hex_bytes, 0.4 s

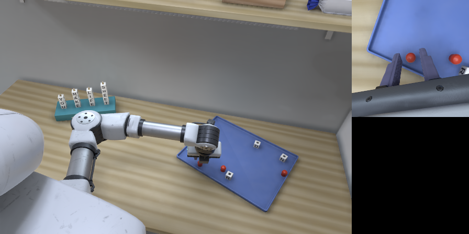R 109 816 663, 2 91 41, 100 0 -4, 32. Base. Camera 867, 1 68 73, 100 -2 0

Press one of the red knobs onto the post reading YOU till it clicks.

7F37E47F875C80696EB4C800800800
